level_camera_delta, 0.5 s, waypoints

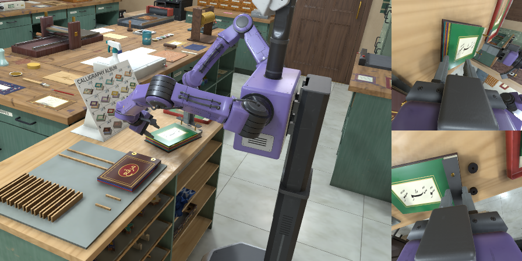R 28 745 1646, 0 100 0, 64 1 77, 27. L -127 726 1461, 48 67 57, 43 -75 51, 38. Base. Camera 1614, 4 44 90, 100 -8 0

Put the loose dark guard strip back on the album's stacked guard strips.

R500510500500500500490 L500500500 B500500500
